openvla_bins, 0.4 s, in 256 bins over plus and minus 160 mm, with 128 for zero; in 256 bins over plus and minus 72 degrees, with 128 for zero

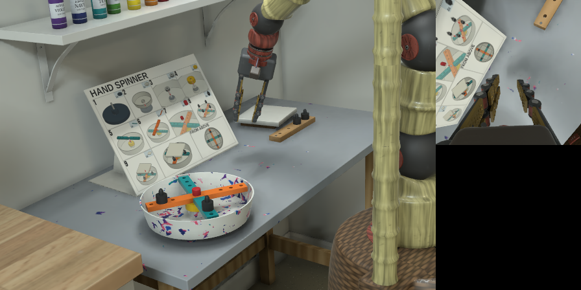R 77 -87 1778, -16 81 56, 98 20 -1, 36. Base. Camera 703, -8 -93 -35

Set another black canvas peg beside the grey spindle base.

169 113 193 124 163 147 69 128 128 128
